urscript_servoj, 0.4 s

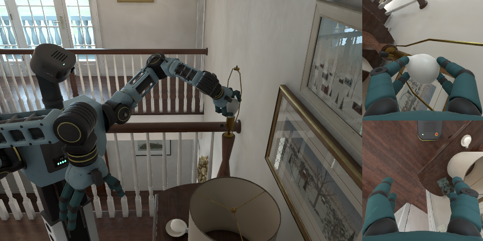R joints 143 18 -123 67 -41 100 128, 495 -126 1474, 0 0 -100, 0 100 0, 112, tips 19 -66 131, 19 66 131, -19 66 131, -19 -66 131. L joints 7 120 1 104 73 -96 -86, 403 598 1430, 6 75 -66, 6 66 75, 52, tips 18 35 131, 19 -34 131, -19 -34 131, -19 35 131. Torso joints 930. Camera 951 -326 1973, -58 64 -51, 74 68 1
servoj([2.4873, 0.3098, -2.1539, 1.1656, -0.7117, 1.7453, 2.2402]) # right
rq_move(0) # right
set_thumb([0.019, -0.066, 0.131]) # right
set_index([0.019, 0.066, 0.131]) # right
set_middle([-0.019, 0.066, 0.131]) # right
set_ring([-0.019, -0.066, 0.131]) # right
servoj([0.1195, 2.1026, 0.0158, 1.8134, 1.2691, -1.6725, -1.4952]) # left
rq_move(136) # left
set_thumb([0.018, 0.035, 0.131]) # left
set_index([0.019, -0.034, 0.131]) # left
set_middle([-0.019, -0.034, 0.131]) # left
set_ring([-0.019, 0.035, 0.131]) # left
set_torso([0.930])

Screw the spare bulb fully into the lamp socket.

servoj([2.4892, 0.3151, -2.1543, 1.1699, -0.7111, 1.7458, 2.2401]) # right
servoj([0.0641, 2.1163, 0.0556, 1.7932, 1.2782, -1.6967, -1.4511]) # left
rq_move(184) # left
set_thumb([0.018, 0.026, 0.130]) # left
set_index([0.019, -0.019, 0.129]) # left
set_middle([-0.019, -0.019, 0.129]) # left
set_ring([-0.019, 0.022, 0.129]) # left
